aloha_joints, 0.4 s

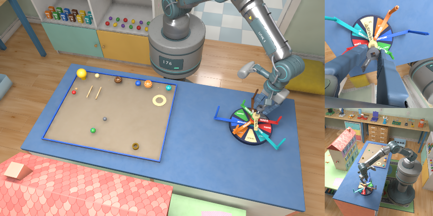R joints -44 46 69 -2 70 -106, 504 450 166, -5 -9 -99, -49 -87 10, 30. Torso joints 120. Base. Camera 1154 190 1009, -54 -14 -83, -22 97 -1
[-0.771, 0.810, 1.206, -0.030, 1.223, -1.843, 0.33, 0.120, 0.000, 0.000, 0.000]

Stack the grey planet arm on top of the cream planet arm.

[-0.768, 0.807, 1.213, -0.030, 1.220, -1.845, 0.22, 0.120, 0.000, 0.000, 0.000]
